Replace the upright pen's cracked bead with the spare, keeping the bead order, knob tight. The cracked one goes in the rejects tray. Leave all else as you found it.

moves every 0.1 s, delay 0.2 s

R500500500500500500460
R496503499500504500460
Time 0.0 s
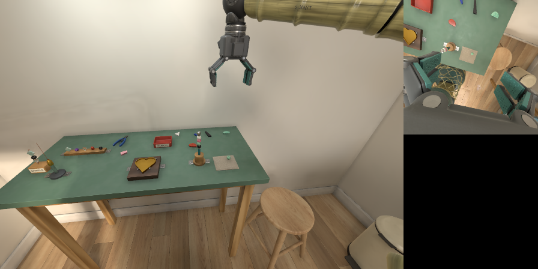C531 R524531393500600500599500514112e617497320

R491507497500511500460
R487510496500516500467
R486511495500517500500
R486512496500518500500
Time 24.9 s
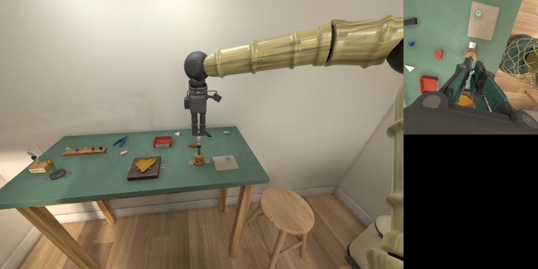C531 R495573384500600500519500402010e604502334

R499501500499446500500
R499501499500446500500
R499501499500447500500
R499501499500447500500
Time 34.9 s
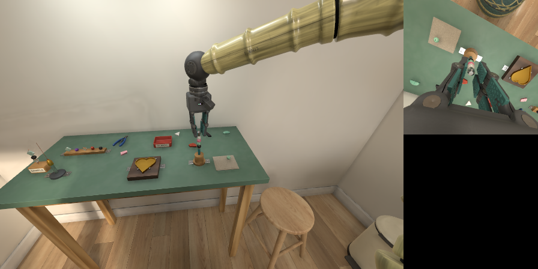C531 R495573383499600500400499495022e588478317

R500499500500553499500e466474475
R500499500500553500500
R500499500500553500500
R500500500500552500500
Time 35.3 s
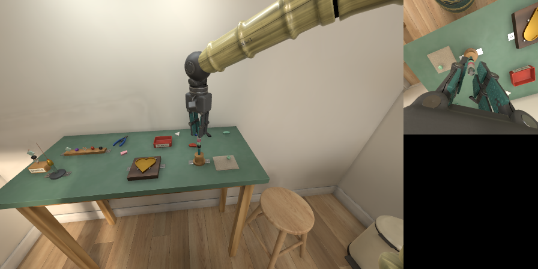C531 R495573384500600500427500568022e574467307

R499499500501537499500
R500499499501516499500
R501500500
R501501500500500500485
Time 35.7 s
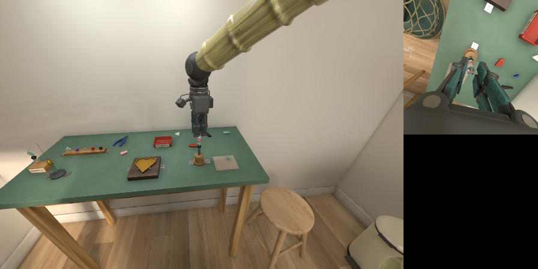C531 R495572384500600500481500598022e563462299

R499500500
hold
hold
R500500500500499500500
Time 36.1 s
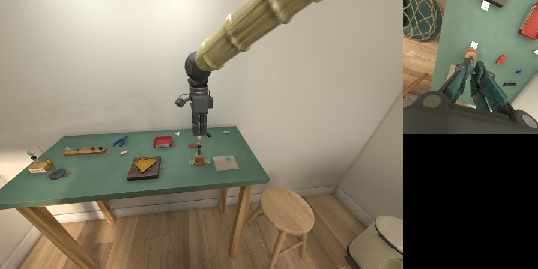C531 R495573384500600501483499598010e563462299

R500500500500483500500
R500500499500461500500e529513517
R500500500499449500500
R500500500499446500500
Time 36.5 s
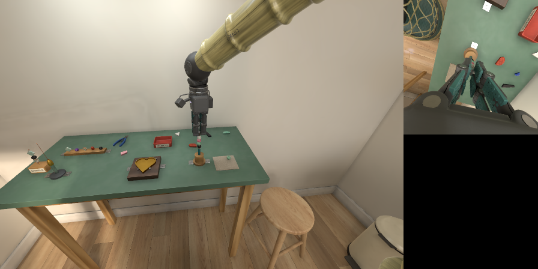C531 R495573384500600501465499594010e569464303

R499500500499446500500
R500500500499446501500e533525525
R500500500499446501500
R499500499500445501500
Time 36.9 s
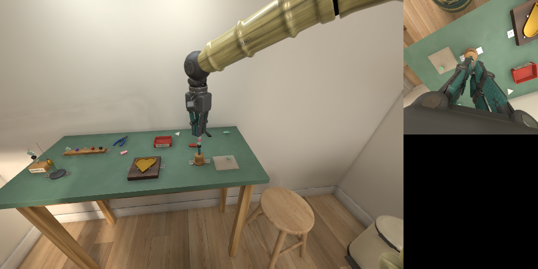C531 R495572384500600500408500539010e584474314

R499500499500445500500
R499500499499446500500
R499500500499446500500
R500500500499445501500
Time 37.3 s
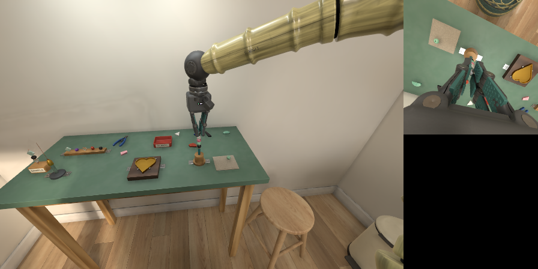C531 R495572383500600500409500459010e595486323

R500500500500445501500
R499500499500446500500e512522515
R499500499500446500500
R499500500499445500500
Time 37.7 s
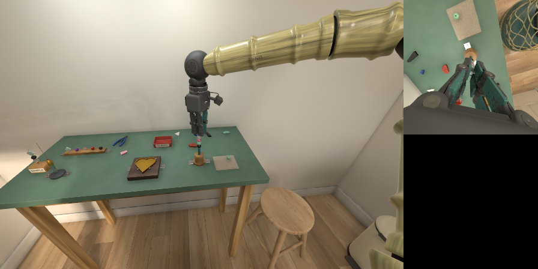C531 R495572384500600500468500405010e602497331

R500500500499445500500
R499500500500446500500
R499500499500446500500
R499500499499445500500
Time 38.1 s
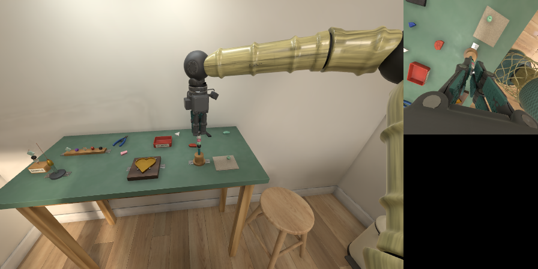C531 R495572384500600500547500412010e606507337

R499500500499445500500
R500500500500445500500
R500500499500446500500
R499500499500446500500
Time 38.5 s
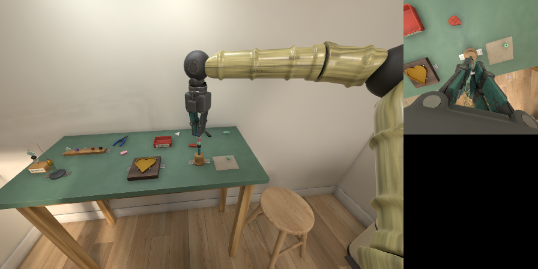C531 R495572384500600500597500475010e608516342

R499500500500446500500
R500500500500447500500
R500498500500461500500
R499496500500483500500
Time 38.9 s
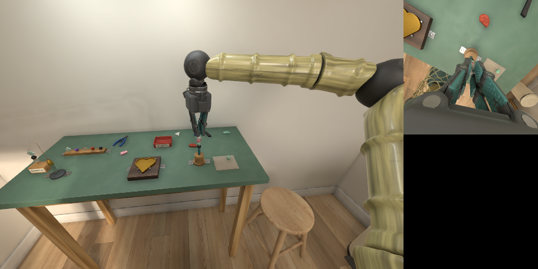C531 R495572383500600501585500553010e609524346

R499496500
R499497499500500500500
hold
R500500500
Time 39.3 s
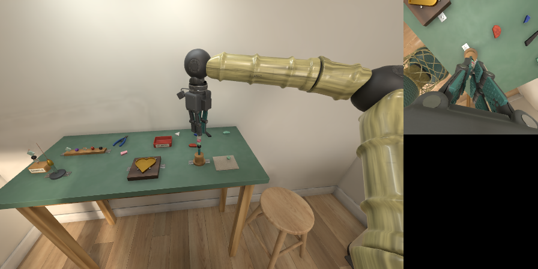C531 R495571384500600500569500572010e609524346

hold
hold
R502493500500503500500
R504488501500507500500
R510489502500510500500
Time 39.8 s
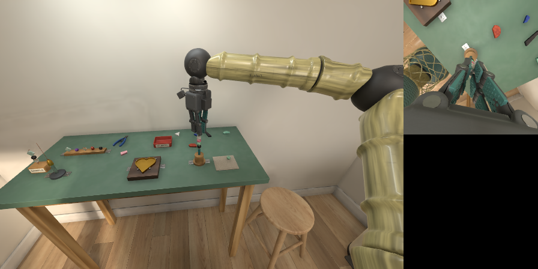C531 R496570384500600500570500571010e610524346

R517494504500513499500
R527499507500514500500
R535506508500514500500
R535520508499514500500
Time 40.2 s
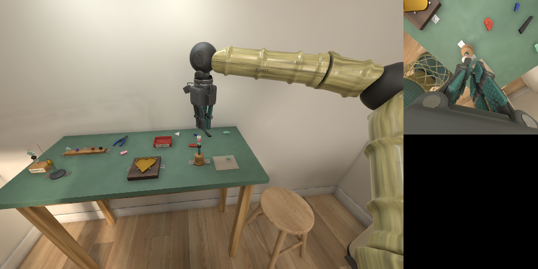C531 R503567385500600501582500557010e615523342

R528534507499515500500
R515545505500515500500
R505550501500514500500
R500550499500513499500
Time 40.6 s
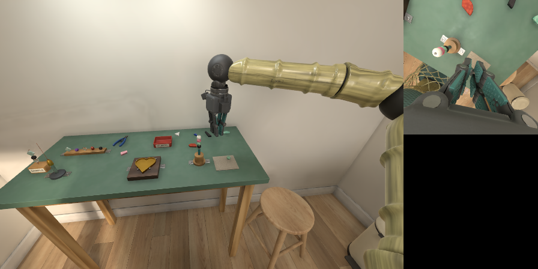C531 R515580388499600500593501538010e624529339

R499547499500512499500
R499535499500507500500
R500523499
R500511500e502508502
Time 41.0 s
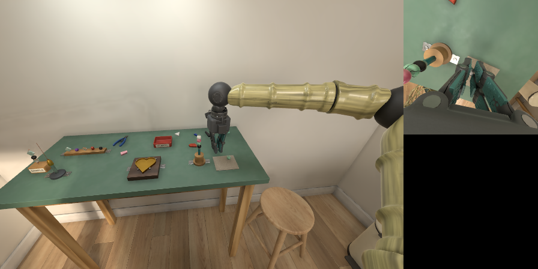C531 R515600388500600499597500522010e625535341

hold
hold
hold
R499501500
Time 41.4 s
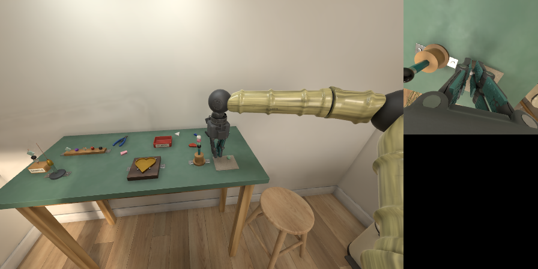C531 R515603388500600500597500522010e625537342

R500503500
R500504499
R500505499
R499505500
R499505500
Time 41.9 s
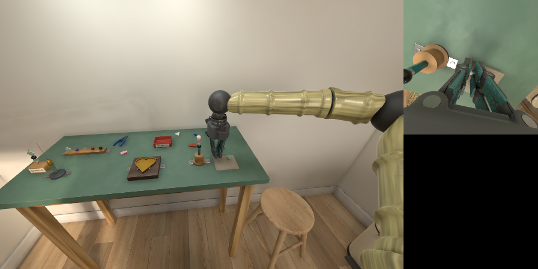C531 R515604388500600500597500522010e625538342

R500504500
R500504500
R500504500
R499505500
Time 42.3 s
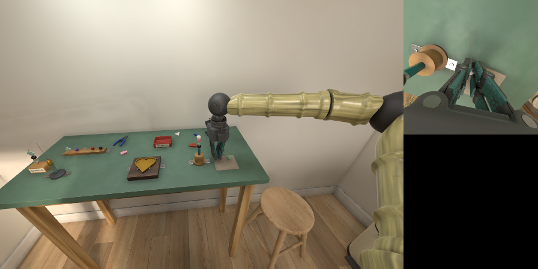C531 R515607388500600499597500522010e626539342

R500500500
hold
hold
hold
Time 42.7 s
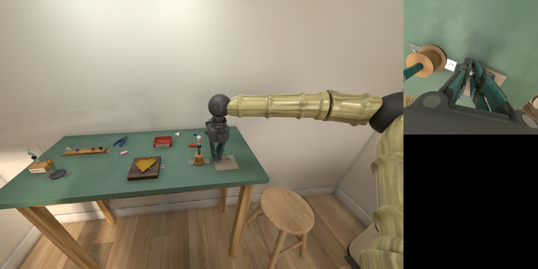C531 R515607388500600500597500522010e626539342

hold
hold
R499500499500500500519
hold
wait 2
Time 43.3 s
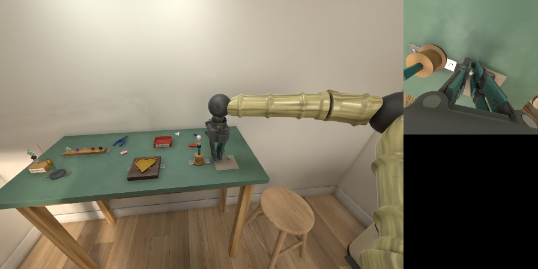C531 R515607388500600500597500522027e626539342

R500498500
R500491500
R499481500
R499468500
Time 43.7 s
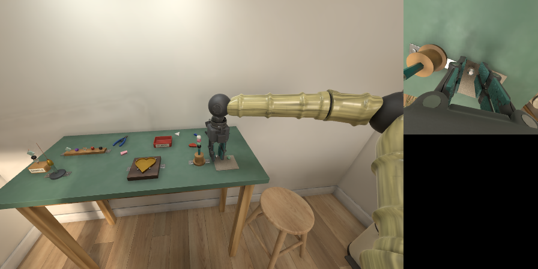C531 R515606388500600500597500522029e626538342

R500458500
R500452500
R499451500
R494451499
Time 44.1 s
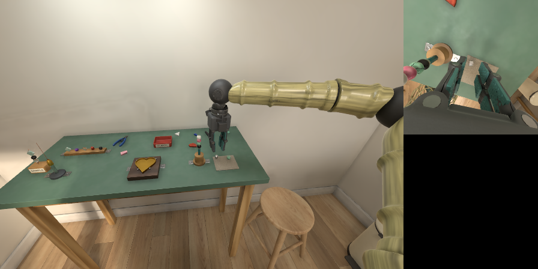C531 R515589388500600500597500523029e625531339

R487454497
R475467494
R464482491
R464494491e473491512
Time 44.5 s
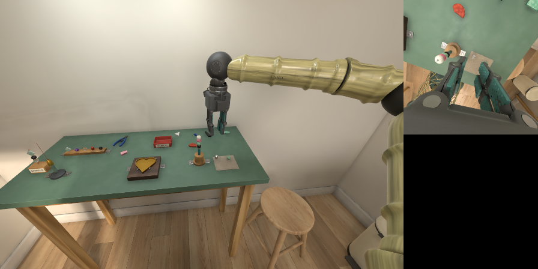C531 R509570387500600500597500523029e619522339

R471500493e479495510
R481507495e487499508
R487513497e492502506
R493519498e497507505
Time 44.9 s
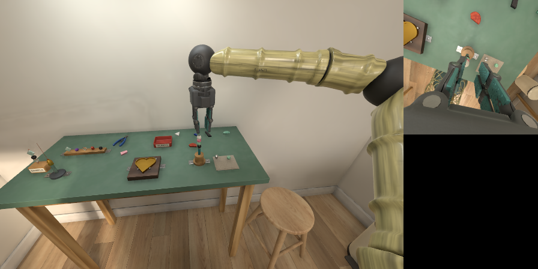C531 R497570384500600500597500523029e610519343

R498523499
R501522500
R500519500
R499512500
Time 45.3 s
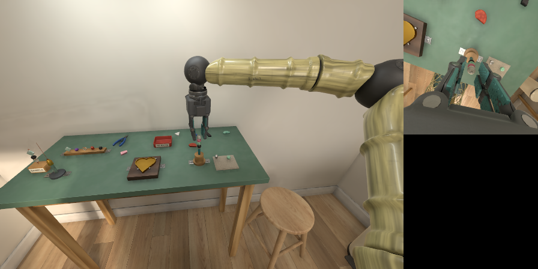C531 R495578384500600499597500523029e609522345

hold
R500499499501501500500
R500499499501501500481
R500500500500500500500
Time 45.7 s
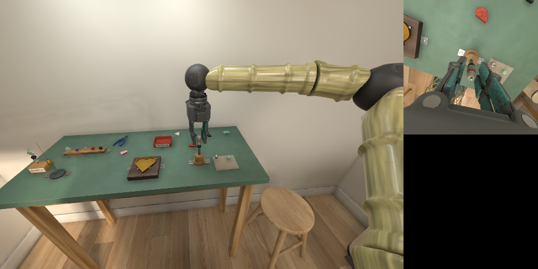C531 R495581384500600500598500522029e609523346

R500500500
hold
hold
hold
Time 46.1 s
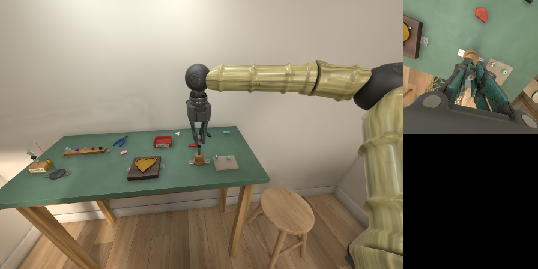C531 R495581383500600500598500522013e609523346

R500490500
R500480500
R499474500
R500475499
R504479499
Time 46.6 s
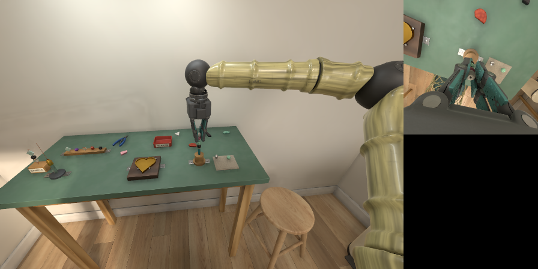C531 R495576384500600500598500522013e609520344

R509485497
R515492494
R522498491
R532503488
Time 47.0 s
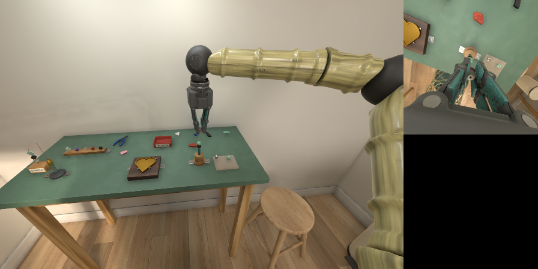C531 R498568383500600500598500522013e612518341

R539509486
R537520486
R530532488
R519543493
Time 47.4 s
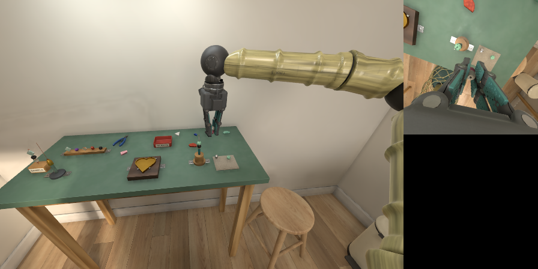C531 R512571377499600500598501522013e626523334

R509547496
R502547498
R499544500e503520508
R499534500
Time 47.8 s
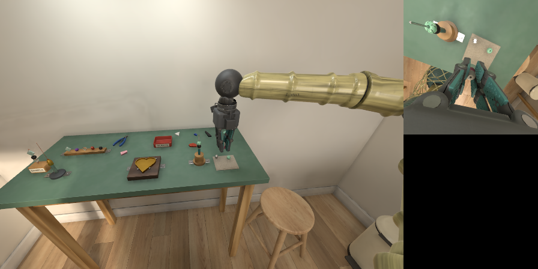C531 R520589374500600500598500522013e632532333

R500522500
R500510499
hold
hold
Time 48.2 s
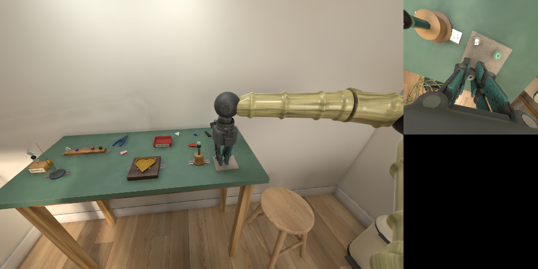C531 R519603374500600500598500522013e633537336

hold
R499501500
R499503500
R500504500
R500505500
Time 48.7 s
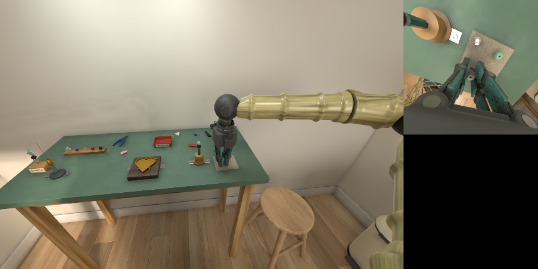C531 R519604374500600500598500522013e633537336

R500505499
R499505499
R499504500
R500504500
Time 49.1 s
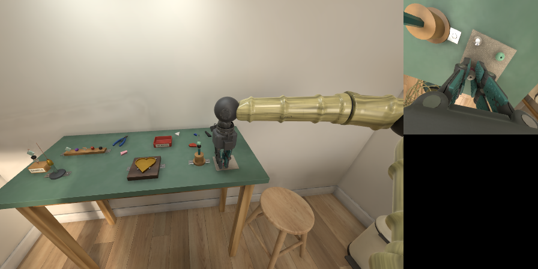C531 R520606374500600500598500522013e633538336

R500505500
R500505500
R499504500
R499504500
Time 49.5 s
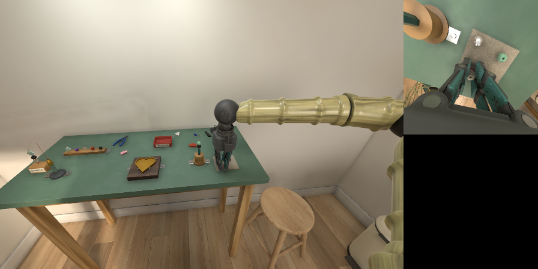C531 R520608374500600500598500522013e633539336

R500500500
hold
hold
hold
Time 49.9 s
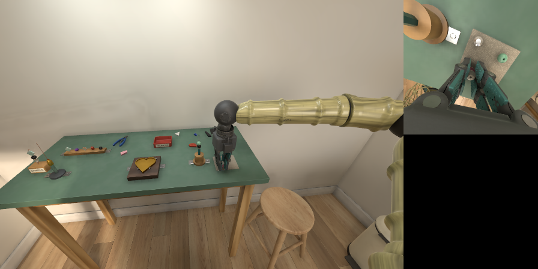C531 R520608374500600500598500522013e633539336

hold
hold
R499500500500500500516
hold
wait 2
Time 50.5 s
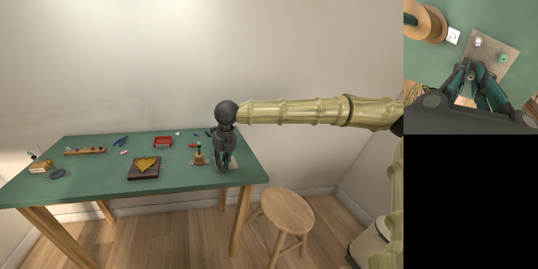C531 R519608374500600500598500522030e633539336

R500495500
R500484500
R500471500
R499458499
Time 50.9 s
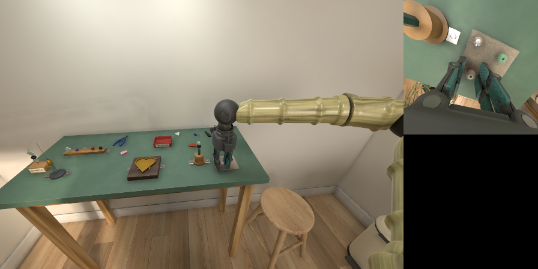C531 R520605374500600500598500522029e633538336

R499449500
R497445501
R491447503
R479453507
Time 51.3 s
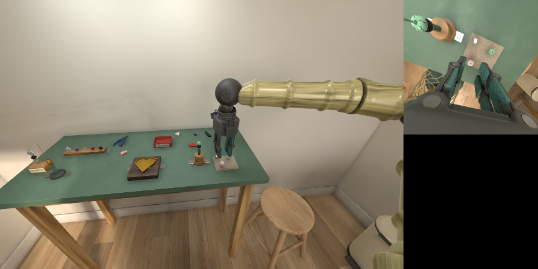C531 R519585375500600500598500522029e632529333

R467464512e467480515
R458480515
R458494516
R466501513
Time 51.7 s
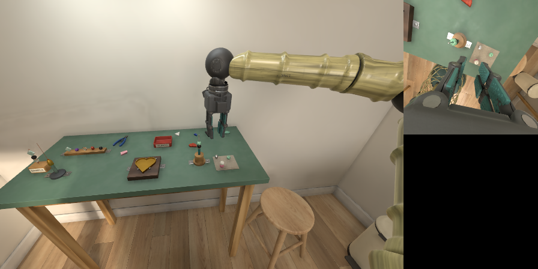C531 R507569379500600500598500522029e619520338

R477506508
R487513505
R493521503
R497527501
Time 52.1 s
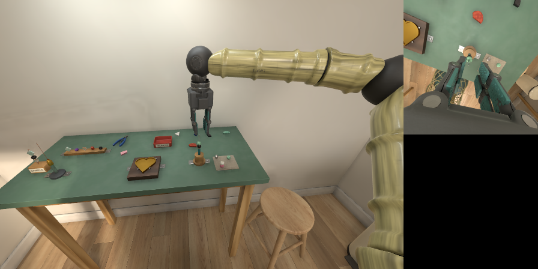C531 R496571383500600500598500522029e609519343

R499529499
R500526499
R500520500
R500509500
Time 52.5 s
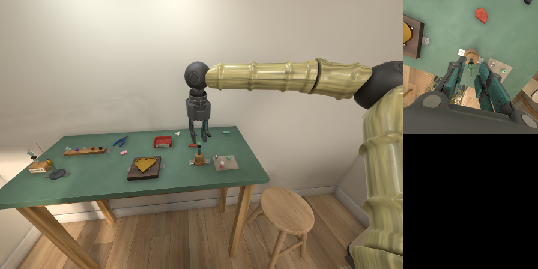C531 R495583384500600500598500522029e609523346

hold
R500499499500500500480
hold
hold
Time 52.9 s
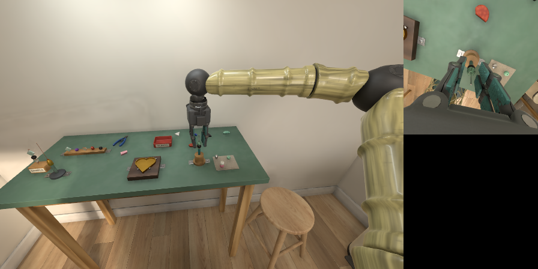C531 R495585384500600500598500522027e609524346

hold
hold
hold
R499490500
R499479500
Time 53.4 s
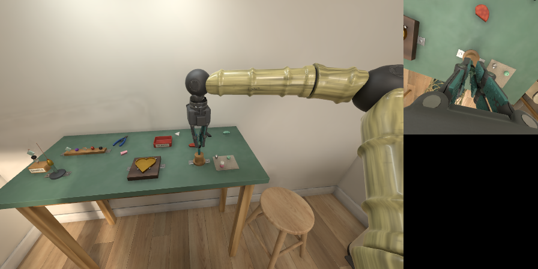C531 R495585384500600500598500522013e609524346

R500471500
R500470500
R499474501
R496480502500501500500
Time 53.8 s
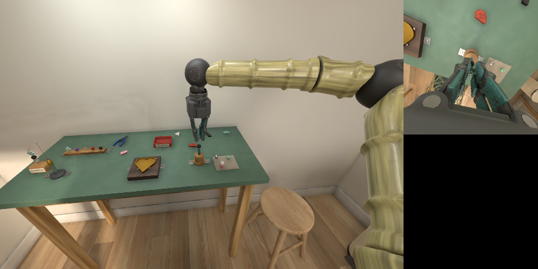C531 R495574384500600500598500522013e609520344

R492489505
R487496509500501500500
R479503515500501500500
R472507520500502500500
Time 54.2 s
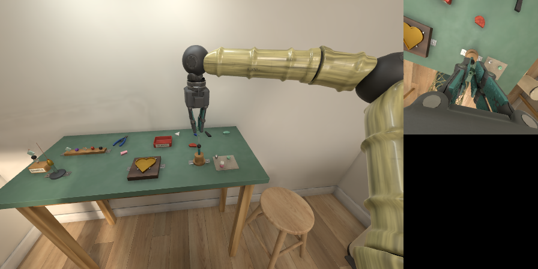C531 R492569386500600500598500521013e605517345

R465511525
R461511528501501500500
R459512529501501500500
R458512529
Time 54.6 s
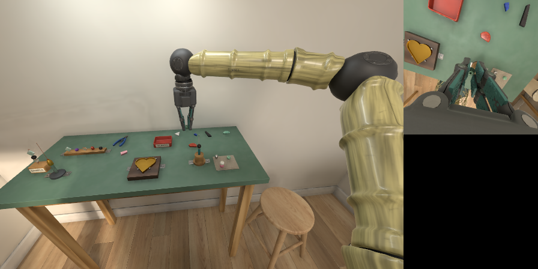C531 R478573396500600499598500519013e589518352

R458513530501501500500
R459515530502502500500
R463522527
R468529523501501501500
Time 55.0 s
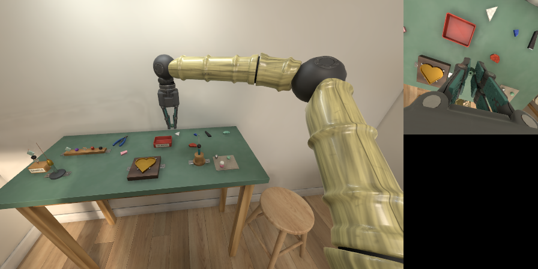C531 R460578409501600499599500517013e569522359

R477538517
R485541511501501501500
R493534505
R499523501
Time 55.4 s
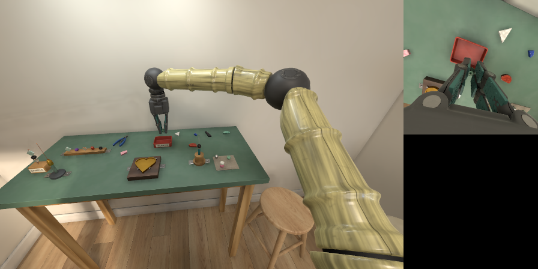C531 R450593417500600499599500515013e557530364

R501512500
hold
hold
hold
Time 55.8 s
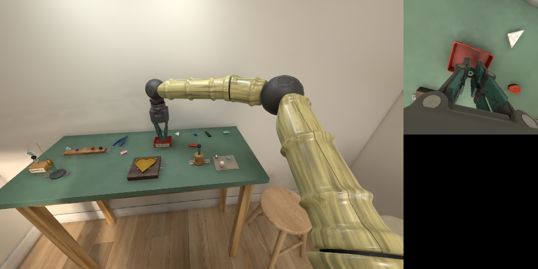C531 R449600418500600500599500515013e557534365

R499500500
R498502501
R497504502
R497504503
R498503503
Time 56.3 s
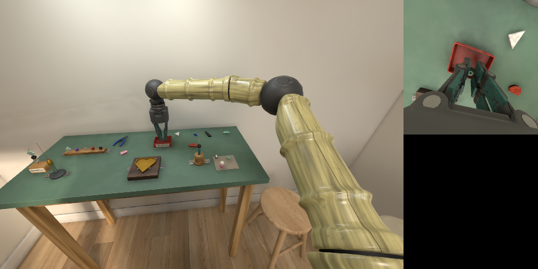C531 R449601418500600500599500515013e556534365

R498503502
R498504501
R498505501
R499504500
